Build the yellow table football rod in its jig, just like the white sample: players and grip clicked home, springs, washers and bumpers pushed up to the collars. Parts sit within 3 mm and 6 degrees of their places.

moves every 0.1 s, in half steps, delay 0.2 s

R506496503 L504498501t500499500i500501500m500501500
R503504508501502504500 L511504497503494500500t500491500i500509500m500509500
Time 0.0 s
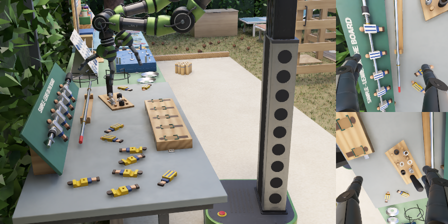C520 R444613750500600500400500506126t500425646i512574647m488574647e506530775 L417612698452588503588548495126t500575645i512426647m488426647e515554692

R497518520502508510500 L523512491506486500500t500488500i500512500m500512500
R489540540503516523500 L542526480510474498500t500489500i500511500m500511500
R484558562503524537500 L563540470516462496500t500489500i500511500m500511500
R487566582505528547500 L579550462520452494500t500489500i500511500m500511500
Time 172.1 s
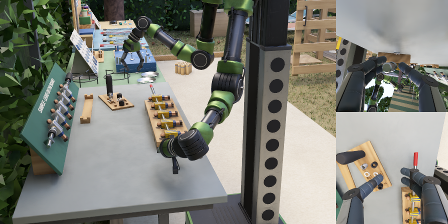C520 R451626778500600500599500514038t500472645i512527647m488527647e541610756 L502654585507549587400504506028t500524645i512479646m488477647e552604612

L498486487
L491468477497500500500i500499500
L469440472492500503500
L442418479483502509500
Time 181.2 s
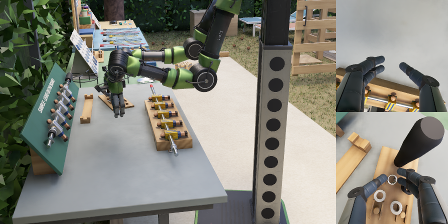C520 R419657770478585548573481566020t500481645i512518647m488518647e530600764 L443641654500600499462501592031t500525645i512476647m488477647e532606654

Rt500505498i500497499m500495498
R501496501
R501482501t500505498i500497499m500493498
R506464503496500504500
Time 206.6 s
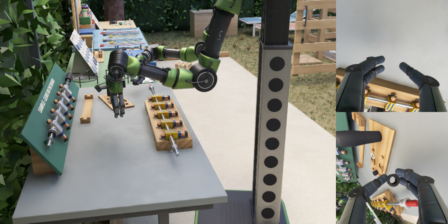C520 R452647793471572437554567552018t500483645i512515645m488520647e548605788 L443641654500600499461501592031t500525645i512476647m488477647e532606654

R574538527469508411500
R557534494481504437500
R535522473491502463500
R519510469497500483500
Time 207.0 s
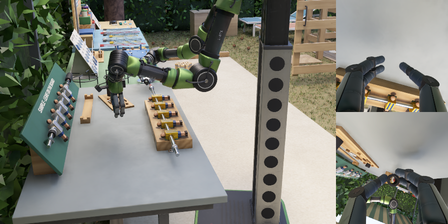C520 R466652803502557418587539530018t500483645i512515645m488520647e542600799 L443641654500600499462501592031t500525645i512476647m488477647e532606654

R510502476
R506500486
hold
hold
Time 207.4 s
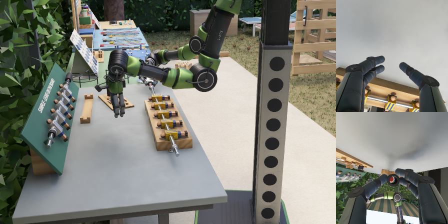C520 R471655799511553416592526528018t500483645i512515645m488520647e543601797 L443641654500600499462501592031t500525645i512476647m488477647e532606654

hold
R497500494499494499500
R496500490497490500500
R496500484
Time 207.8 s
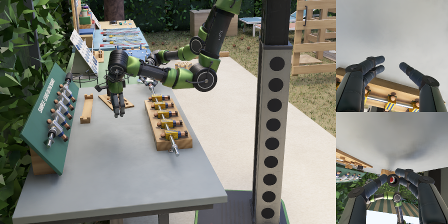C520 R471655798511553416592526528018t500483645i512515645m488520647e543601797 L443641654500600499462501592031t500525645i512476647m488477647e532606654

R500498483t500503500i500499500m500492498
R503498483
R504498484
R504498482t500505499i500499500
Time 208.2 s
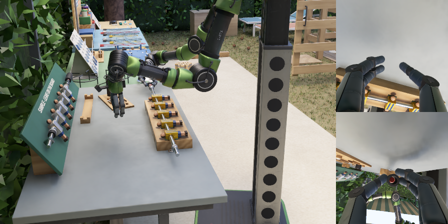C520 R470655796515552416591526532019t500482645i512515645m488520647e541600797 L443641654500600499462501592031t500525645i512476647m488477647e532606654

R505498480
R504498484
hold
hold
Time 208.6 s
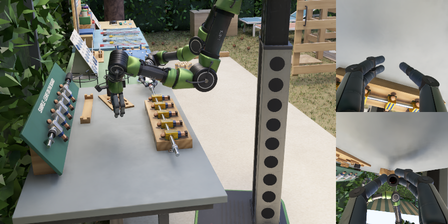C520 R471655794515552416591526532018t500482646i512514645m488520647e542601795 L443641654500600499462501592031t500525645i512476647m488477647e532606654

Rt500504499i500501500m500493498
Rt500503499
Rm500494498
hold
Rm500493498
Rt500504499i500499500m500492498
Rt500505499m500491498
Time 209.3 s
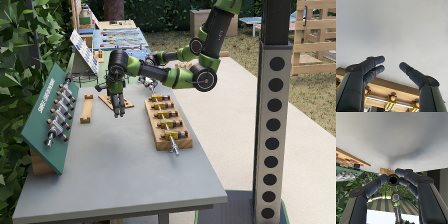C520 R471655793515552416591526532018t500482646i512515645m488520647e543602795 L443641654500600499462501592031t500525645i512476647m488477647e532606654

hold
R501498493m500492498
R504498484t500503499i500501500m500493498
R505498472t500502499m500494498
R507498462503500500500t500501499i500502500m500495498
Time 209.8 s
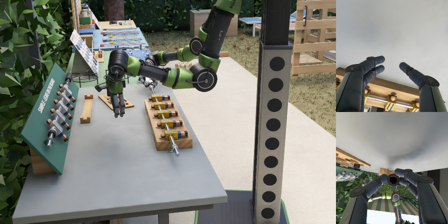C520 R471655792515552416591526532018t500483646i512514645m488520647e543602794 L443641654500600499462501592031t500525645i512476647m488477647e532606654

R507498456513500501500i500502501m500496499
R508496455527500504500m500495499
R508494455540500505500t500505499i500498500m500492498
R508492452544500507500m500491497
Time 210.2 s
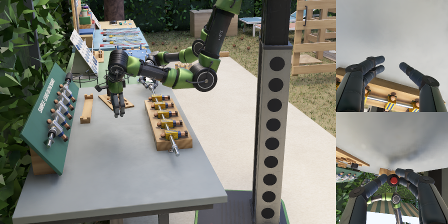C520 R471655788515554417591526533019t500482645i512516646m488521647e546604791 L443641654500600499462501592031t500525645i512476647m488477647e532606654

R509490445541500507500t500503499i500499499m500493498
R511492438531500505500t500501500i500501500m500494499
R511494429520500503500m500495499
R511496426
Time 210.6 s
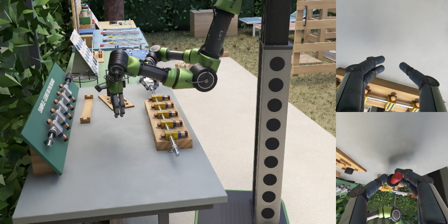C520 R472654781513571431590520538017t500483645i512514646m488520647e554608781 L443641654500600499462501592031t500525645i512476647m488477647e532606654

R512498422
R510498421t500501499i500501500m500495498
R512498419i500502501m500496499
R512498422
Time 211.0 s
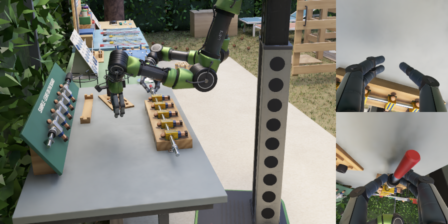C520 R474654768513577437590518540018t500483646i512515646m488521647e561610775 L443641654500600499462501592031t500525645i512476647m488477647e532606654

R511498438i500500501m500493498
R508498455i500499500
R504500470i500499499
R504498479m500493498
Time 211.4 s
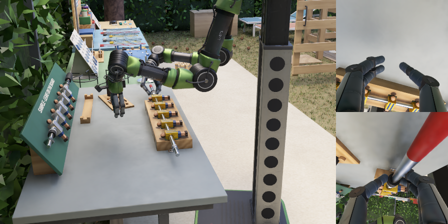C520 R476654757513577437590518540019t500483645i512517647m488521647e566611772 L443641654500600499462501592031t500525645i512476647m488477647e532606654

R503498483
R503498486t500501500m500492498
Rt500502500i500499500m500491497
hold
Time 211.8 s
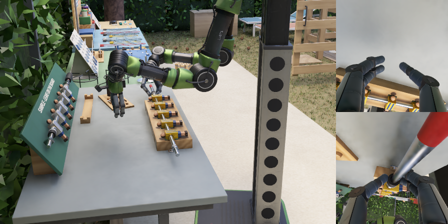C520 R476654753512577437590518540018t500483645i512516646m488521647e568611771 L443641654500600499462501592031t500525645i512476647m488477647e532606654

Rt500503500i500498500m500490497
Rt500502499m500492497
Rt500501500i500499500m500493498
Ri500501500m500494498
Rt500499500i500502500
Rm500495499
hold
Lt500507502i500493502m500493502
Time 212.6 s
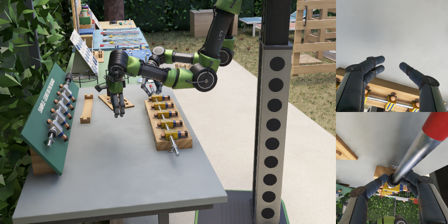C520 R476654752512577437590518540017t500484645i512515646m488522647e568611771 L443641654500600499462501592031t500525645i512476647m488477647e532606654

Rt500501500m500495499 Lt500524505i500477504m500476504
Lt500537503i500465503m500462502
Lt500541498i500459498m500462499
Lt500529496i500471496m500471496
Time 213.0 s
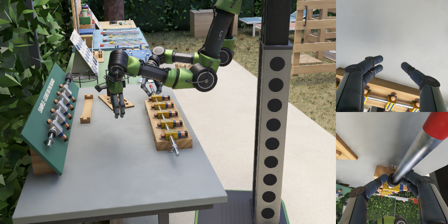C520 R476654752512577437590518540019t500483645i512517646m488522647e568611771 L443641654500600499462501592048t500533648i512468649m488468649e532606654

Lt500515496i500484496
Li500494498
Lm500498499
Rm500496499
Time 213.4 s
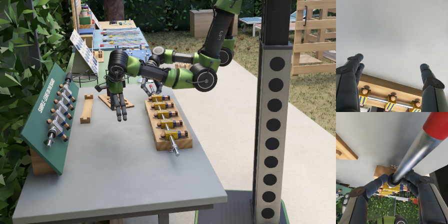C520 R476654752512577437590518540019t500484645i512517646m488522647e568611771 L443641654500600499462501592126t500574647i512428648m488428648e532606654

Rm500499500
Rt500499500i500501500m500501500
Rt500498500i500503500m500502500
Rt500496500i500504500m500503500
Rt500495500i500505500m500504500
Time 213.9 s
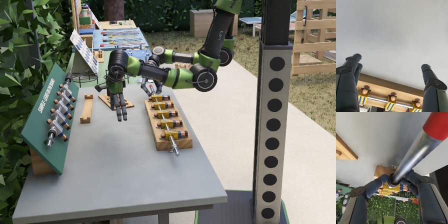C520 R476654752512577437590518540019t500484645i512517646m488523648e568611771 L443641654500600499462501592126t500575646i512427647m488426647e532606654

Rt500493500i500505500m500504499
Rm500500499
Rt500496500m500498499
Ri500501501
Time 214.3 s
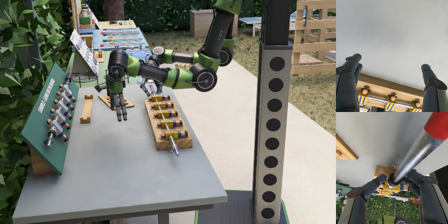C520 R476654752512577437590518540029t500478645i512522646m488527647e568611771 L443641654500600499462501592126t500575646i512427647m488426647e532606654

R501498501
R500486511
R499470524501500501500
R499440544503500508500
R502414561506498517500
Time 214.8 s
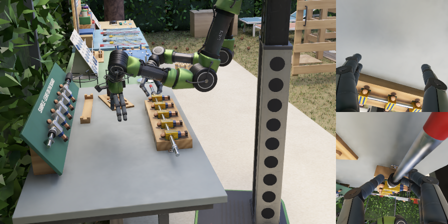C520 R476654752512577437590518540033t500474645i512524647m488525646e568611771 L443641654500600499462501592126t500575646i512427647m488426647e532606654

R509406588516494541500
R518414613529490562500
R527430630547484574500
R530438635566480576500
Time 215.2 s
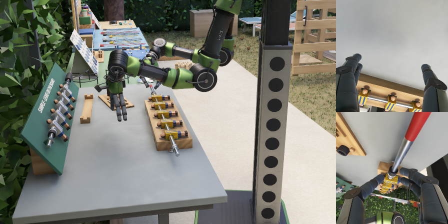C520 R476643761506579440588525541034t500474645i512524647m488525646e568611771 L443641654500600499462501592126t500575646i512427647m488426647e532606654

R528446628581478563500
R525452620591480547500
R521460602588482530500
R518468582577486516500
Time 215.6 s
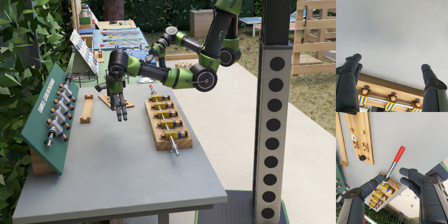C520 R479633782476591465570541559033t500474645i512524647m488525646e576611768 L443641654500600499462501592126t500575646i512427647m488426647e532606654

R512476559558490506500
R509484540540494502500
R506490523524496501500
hold
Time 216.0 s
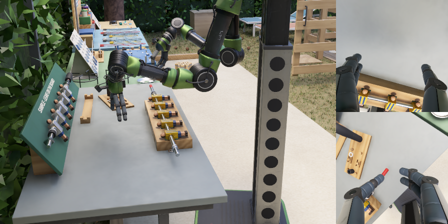C520 R481627797465594503559520578033t500474645i512524647m488525646e579611766 L443641654500600499462501592126t500575646i512427647m488426647e532606654

hold
hold
hold
B504499500
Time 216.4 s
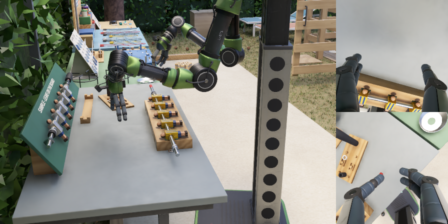C520 R482626800464593512558512581033t500474645i512524647m488525646e579611766 L443641654500600499462501592126t500575646i512427647m488426647e532606654

B514496500
B528492500
B540488500
B544487500
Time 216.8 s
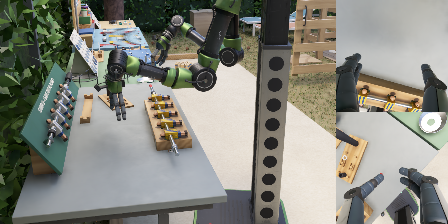C520 R481626801464593512558512581033t500474645i512524647m488525646e577611767 L442641654500600500462500592126t500575646i512427647m488426647e530606655

B540488500
B530491500
B515495500
hold
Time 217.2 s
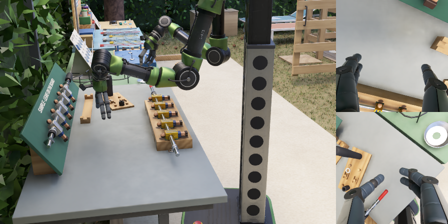C520 R462627809465593512558512581033t500474645i512524647m488525646e561611774 L424642662501600499462501592126t500575646i512426647m488426647e514606662

hold
hold
hold
hold
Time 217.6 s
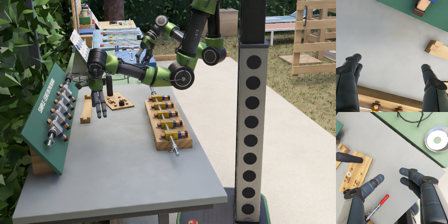C520 R461626810464593512558512581033t500474645i512524647m488525646e558611775 L422641663500600499461500592126t500575646i512426647m488426647e511607664

hold
hold
hold
hold
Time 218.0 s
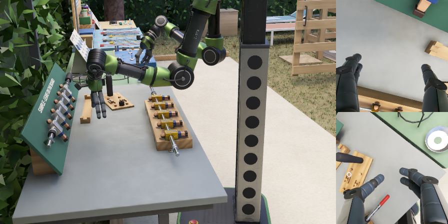C520 R459626810465593512558512581033t500474645i512524647m488525646e557611776 L421641663500600499462501592126t500575646i512426647m488426647e510606664

hold
hold
L496502518496516504500t500497500i500502500m500502500
L492502540490536510500t500489500i500510500m500511500
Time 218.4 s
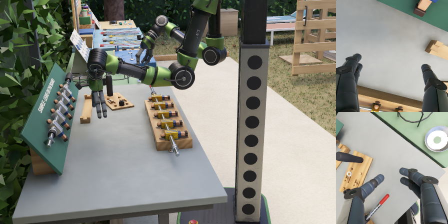C520 R460626810464593512558512581033t500474645i512524647m488525646e557611776 L422641663500600499461501592126t500575646i512426647m488426647e511606664

L487504571485564519500t500489500i500511500m500511500
L481504594478588526500t500489499i500510499m500510499
L479506611473602530500t500490499i500510499m500510499
L476506619472608531500t500489500i500511500m500511500
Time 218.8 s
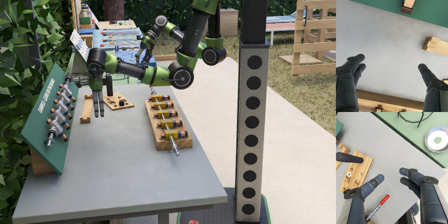C520 R460626810465593512558512581033t500474645i512524647m488525646e557611776 L420642667497600497471502596118t500568646i512433647m488434647e510606665

L476508619473610533500t500488500i500512500m500512500
L476506619473612533500t500488499i500512499m500512499
L479506616472612534500t500488495i500512495m500511495
L479502613471612536500t500488489i500512489m500512489
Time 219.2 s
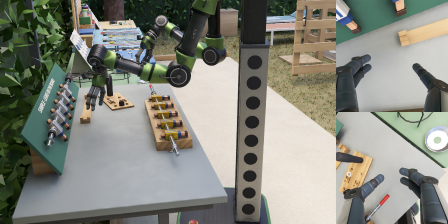C520 R460626810465593512558512581033t500474645i512524647m488525646e557611776 L416643686474596489530519594087t500553646i512448647m488448647e509606671

L480500609471610536500t500487486i500513486m500513486
L481498605469610534500t500489489i500511489m500511489
L484498599469610531500t500499500i500500499m500499500
L485496595469612529500t500498499i500501500m500501500
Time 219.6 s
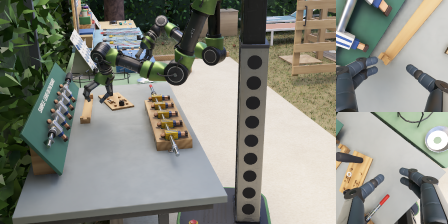C520 R460626810465593512558512581033t500474645i512524647m488525646e557611776 L411644704452588497572541556054t500536636i512465636m488465636e508605676

L491496589466612523500t500498498i500502498m500502498
L494494584463612520500t500498496i500503497m500503496
L498496579461612515500t500499498i500502498m500502498
L504498576459612510500t500499499m500501499
